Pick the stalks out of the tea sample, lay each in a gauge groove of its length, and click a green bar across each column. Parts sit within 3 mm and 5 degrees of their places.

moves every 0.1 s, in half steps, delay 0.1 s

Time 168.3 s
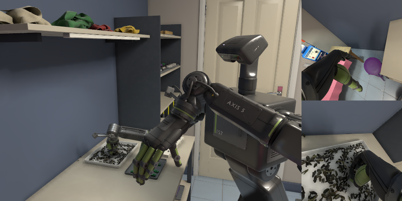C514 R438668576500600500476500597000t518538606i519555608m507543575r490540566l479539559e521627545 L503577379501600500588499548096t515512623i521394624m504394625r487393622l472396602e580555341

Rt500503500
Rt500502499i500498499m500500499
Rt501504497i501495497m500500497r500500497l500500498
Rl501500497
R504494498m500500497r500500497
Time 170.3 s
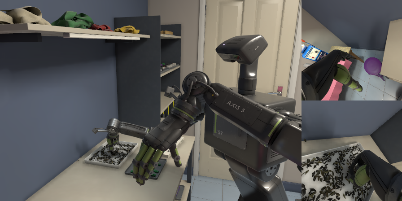C514 R439660576500600500474500597000t518538607i519552608m507545566r490541559l479541553e522627547 L503577378501600500588499548096t515512623i521394624m504394625r487393622l472396602e580555341

R589470521500472500500
R601482525500468500500
R603492525500468500500
R603498525500468498500e617506525
R601498525500468498500e619498519
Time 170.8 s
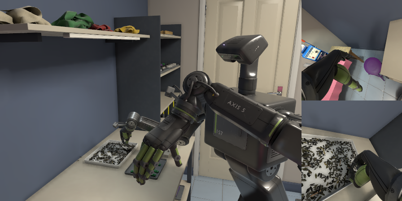C514 R465654582499600500448500585000t518538607i519552608m507545566r490541559l479541553e554631557 L503577379501600500588499548096t515512623i521394624m504394625r487393622l472396602e580555341

R601500527500468500500e618492511
R603500527500468500500
R603498525500466500500
R603496525500466500500
R603498525500468500500
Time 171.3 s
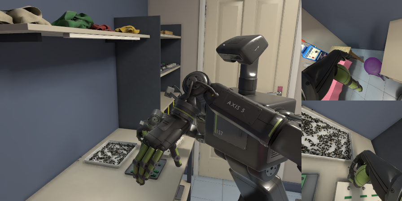C514 R489654588500600500426500567000t518538607i519552608m507545566r490541559l479541553e579628558 L503577379501600500588499548096t515512623i521394624m504394625r487393622l472396602e580555341

R601502525500468500500
R595512523500470500500
R583522522500474500500
R554530512500484500500
R526532505500492500500
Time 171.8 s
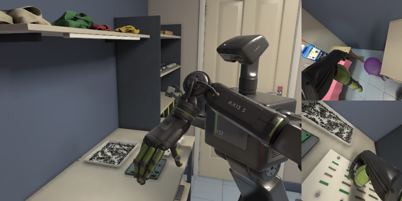C514 R515656595500600500410500544000t518538607i519552608m507545566r490541559l479541553e605618553 L504577379501600500588499548096t515512623i521394624m504394625r487393622l472396602e580555341

R508522500
hold
hold
hold
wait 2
R498498498
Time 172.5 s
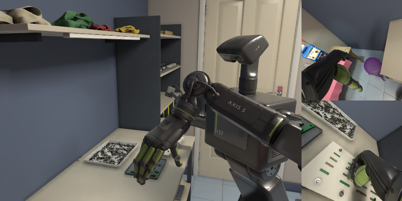C514 R518661596500600500409500540000t518538607i519552608m507545566r490541559l479541553e607618551 L503577379501600500588499548096t515512623i521394624m504394625r487393622l472396602e580555341

hold
hold
hold
R500502500498496500500
R500506500498494500500
R500506498500492500500
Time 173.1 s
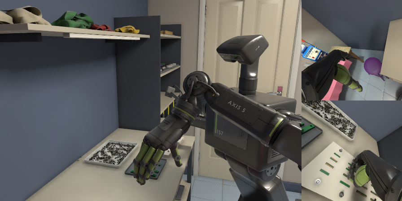C514 R518661596500600499408500539000t518538607i519552608m507545566r490541559l479541553e607618552 L503577379501600500588499548096t515512623i521394624m504394625r487393622l472396602e580555341

R500506498500492500500
R502508498
R502508498500498500500
R500504496
Rt500503498i501497498r500501499
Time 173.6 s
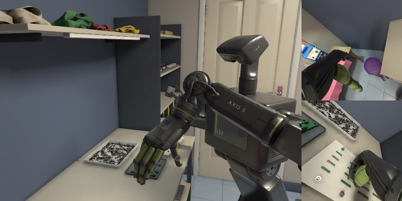C514 R518664595500600499406500534000t518538607i519552608m507545566r490541559l479541553e607617552 L503577379501600500588499548096t515512623i521394624m504394625r487393622l472396602e580555341

Rt500501500i500499500r500500499
R500502498t500499500i500501500r500499500
Rt500497500i499504500r500500501
Rt500494501i499506500
Rt500493501i499510501m500500502r500500502l500499502
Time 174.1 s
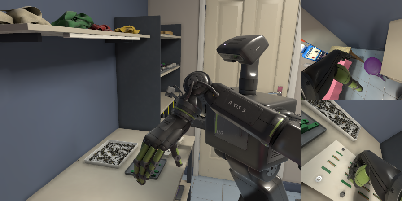C514 R518664595500600499406500534000t518537606i519553607m507545566r491541559l479541553e607618552 L504577379501600500588499548096t515512623i521394624m504394625r487393622l472396602e580555341

Rt500493501i499509501
Rt499494501i499507501m499499506r499500502
R500500498t499496500r499500502l500500502
R500494500t499500500i500499500m500499505r500499505l500499504
R502486504t500504499i500496499m500500501r500499502l500499502
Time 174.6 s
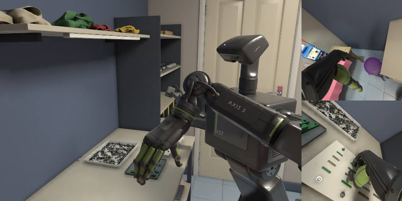C514 R518664595500600499406500534009t517530606i518564608m506544572r490541562l478540556e607617552 L503577378501600500588499548096t515512623i521394624m504394625r487393622l472396602e580555341

R509472524m500500497r500500498l501500499
R515464540i501497499r500500497e496490512
R513474530t500499500i500500501m500500502r500500503l500500502e494500506
R504490510t500501500i500498500m500500502r500500502l500500502
Rt500499500i500500501m500500504r500500503l500500503
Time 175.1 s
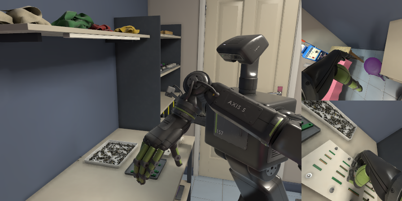C514 R520658601500600499406500534003t518534605i519560607m506543570r490540563l479539557e606616554 L503577379501600500588499548096t515512623i521394624m504394625r487393622l472396602e580555341

Rt500500501i500501500
R498496498
R480486495502492500500r500500501
R458474489502484500500e469506521
R436476486502474500500e445516530
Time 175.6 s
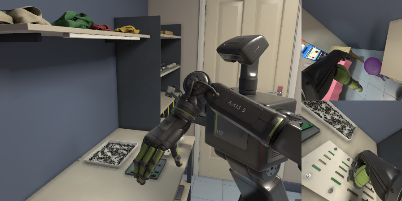C514 R518657601500600500405500532004t517533606i518561608m506543574r490540566l479539560e605616556 L504577379501600500588499548096t515512623i521394624m504394625r487393622l472396602e580555341

R417484482500468500500e433510540
R409492481500464500500e427500548
R407494481500464500500
R409496481500466500500
R411496481502466500500
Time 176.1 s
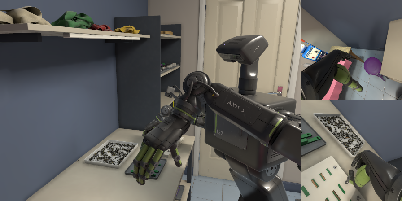C514 R494654596500600500400500500004t518533607i518561608m506543574r490540566l479539560e583616569 L503577379501600500588499548096t515512623i521394624m504394625r487393622l472396602e580555341

R411498481502464502500
R411496481500464502500
R411496481500464500500
R411498481500466500500
R411500481500466502500
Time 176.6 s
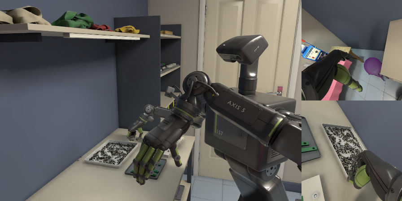C514 R472654592501600500405501470004t518533607i518561608m506543574r490540566l479539560e563613575 L503577379501600500588499548096t515512623i521394624m504394625r487393622l472396602e580555341

R413504481500466502500
R419516480500468502500
R427528482502470502500
R448530490502478502500
R468526493500488502500
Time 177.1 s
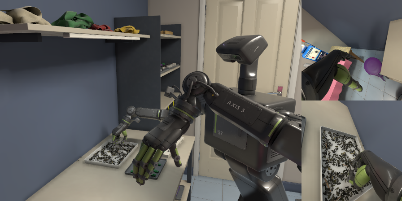C514 R449658587500600500419500442004t518533607i518561608m506543574r490540566l479539560e535606574 L503577378501600500588499548096t515512623i521394624m504394625r487393622l472396602e580555341

R488514494500494500500
R500502498
hold
hold
hold
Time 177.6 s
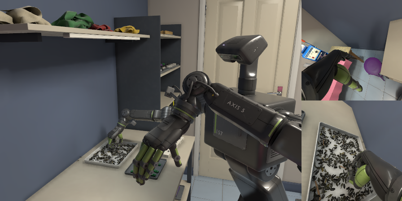C514 R444662586500600500422500437004t518533607i518561608m506543574r490540566l479539560e527605571 L503577379501600500588499548096t515512623i521394624m504394625r487393622l472396602e580555341

hold
hold
R504496498
hold
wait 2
R514508490
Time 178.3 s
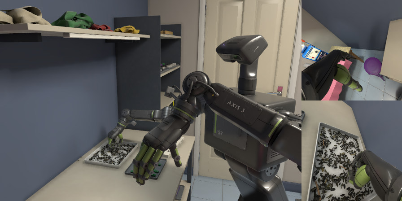C514 R444662586500600500422500437004t518533607i518561608m506543574r490540566l479539560e527605571 L503577379501600500588499548096t515512623i521394624m504394625r487393622l472396602e580555341

R521518481
R521522479500498502500
R516518484
R512516490
R506510494
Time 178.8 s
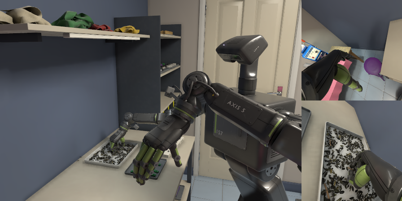C514 R448667582499600500423500437004t518533607i518561608m506543574r490540566l479539560e533609571 L503577379501600500588499548096t515512623i521394624m504394625r487393622l472396602e580555341

R504506496
hold
Rt500505500i500496501
hold
Ri500496500
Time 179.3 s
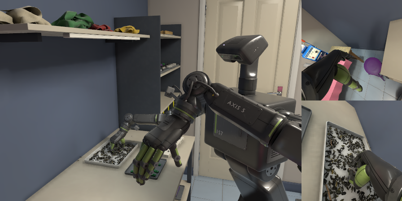C514 R448668582499600500423499437001t517535606i518559608m506543574r490540566l479539560e533610571 L503577378501600500588499548096t515512623i521394624m504394625r487393622l472396602e580555341

R506502502500500498500i500495500
R506502502t500501500i501495500
Rt500501500i501495500
Rt500503500i501495500
Rt500503500i500495499
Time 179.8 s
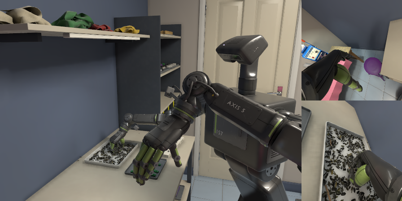C514 R448668582499600500423499437000t517539606i519554608m506543574r490540566l479539560e533610571 L503577378501600500588499548096t515512623i521394624m504394625r487393622l472396602e580555341

Rt500499500i500499500
Rt500503498i500497498m500500499r500500499l500500499
Rt501504498i501496498m500500497r500500497l500500497
R506496500l501500497
R506486500m500500497r500500497
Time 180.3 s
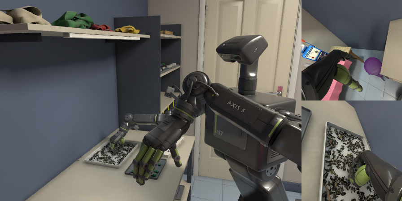C514 R448668582500600500423500437000t518539607i519554608m506543572r490540564l479539557e533610571 L503577378501600500588499548096t515512623i521394624m504394625r487393622l472396602e580555341

R504466500m500500497r500500497l501501498
R502452500m500500497l500500498
R502466500m500500497r500500497l500500498
R502486498
Rm500500497r500501498l500501498
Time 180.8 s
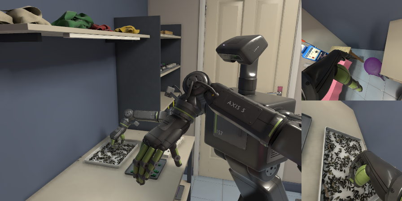C514 R448661582500600500423500437000t518539607i519553608m506543568r490540560l479540555e535608573 L503577378501600500588499548096t515512623i521394624m504394625r487393622l472396602e580555341

hold
R506494500500502500500
R522480499500510500500m500501500r499501499
R540468497500518500500
R560466494500526498500
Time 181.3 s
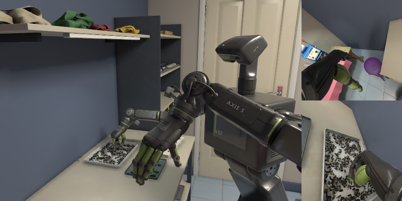C514 R451658582500600500420500440000t518539607i519553608m506544565r490541558l479541553e537608574 L503577379501600500588499548096t515512623i521394624m504394625r487393622l472396602e580555341

R574470492502534496500e594508513
R580482492502536496500
R578492492500536496500
R576498494500536496500
R578496494500536496500
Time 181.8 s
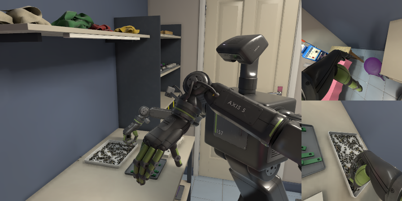C514 R473654580504600501404504472000t518539607i519553608m506544566r490542558l478541553e567612575 L503577378501600500588499548096t515512623i521394624m504394625r487393622l472396602e580555341

R578498492500536496500
R578498492500536496500
R578498492500536496500
R576498492500536496500
R578498492500536496500e565516458
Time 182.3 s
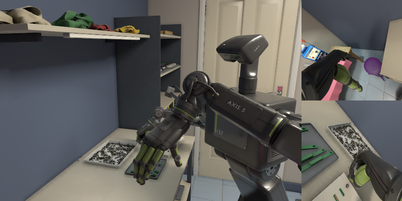C514 R491653578506600500400506503000t518539607i519553608m506544566r490542558l478541553e584615569 L503577379501600500588499548096t515512623i521394624m504394625r487393622l472396602e580555341

R578500492498536496500e556532442
R576500492498536494500e552530438
R576502492498536494500
R574510494498534496500
R570522494498532496500
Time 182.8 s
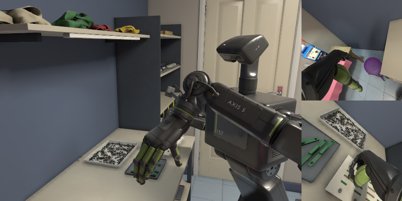C514 R512654576509600496407510536000t518539607i519553608m506544566r490542558l478541553e600621554 L503577379501600500588499548096t515512623i521394624m504394625r487393622l472396602e580555341

R548530495500522496500
R524532497500512498500
R508520500
R502508500
hold
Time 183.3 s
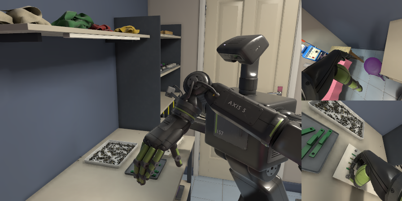C514 R521661575510599494414511549000t518539607i519553608m506544566r490542558l478541553e608623543 L503577378501600500588499548096t515512623i521394624m504394625r487393622l472396602e580555341

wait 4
R500498502
hold
hold
hold
R500504498500496498500
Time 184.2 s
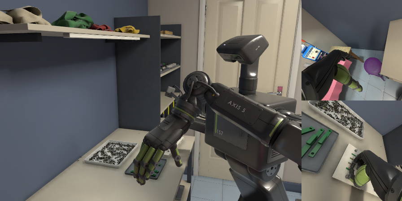C514 R521661576510599494414512549000t518539607i519553608m506544566r490542558l478541553e608623543 L503577378501600500588499548096t515512623i521394624m504394625r487393622l472396602e580555341

R500510498500494498500
R502514498500494500500
R502512498500496500500
R500506496
R500506496t500503498
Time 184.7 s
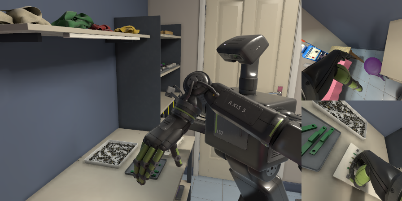C514 R521663576511599495412512545000t518539607i519553609m506544566r490542558l478541553e608623544 L504577378501600500588499548096t515512623i521394624m504394625r487393622l472396602e580555341

R500506496t500501499i500499499
Rt501499500i500501500
Rt501496501i500503500
Rt501494501i500505500
Rt501491502i499507499m500499504r500499503l500500502
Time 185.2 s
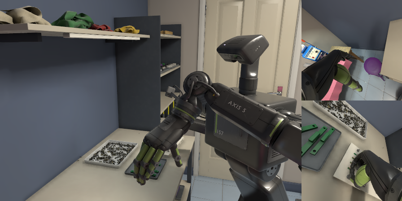C514 R521663575511599495412513545000t517539605i519555608m506544566r490542558l478541553e608623544 L504577378501600500588499548096t515512623i521394624m504394625r487393622l472396602e580555341

Rt501491503m500500506r500499504l500500503
Rt502491503i499504500m500500506r500500504l500499503
Rt502491502i500501500m500500504r500501504l500500503
R506500496t502491502r500500502
R508492500i500499500m500500502r500500502l500500502
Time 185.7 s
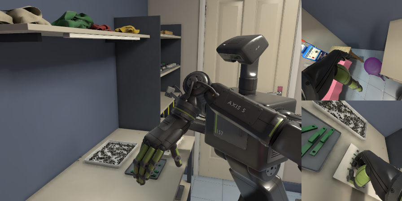C514 R521663575511599495412513545005t518533605i518562608m507544573r490541563l478540557e608623544 L503577378501600500588499548096t515512623i521394624m504394625r487393622l472396602e580555341

R512478514
R515468526t500499500r500500502
R511476520t499505500l501499501
R504490508t499506499r500499501
hold
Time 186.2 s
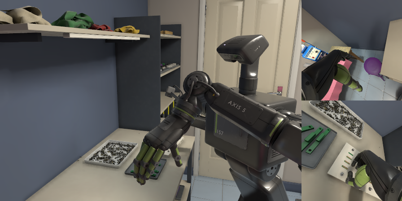C514 R523658579511599494412513546008t518529607i518561608m507544574r490541566l478540559e610619546 L504577379501600500588499548096t515512623i521394624m504394625r487393622l472396602e580555341

Rt500503499
R496496498
R480486495t500501500
R456476489502500502500
R428478484502500504500
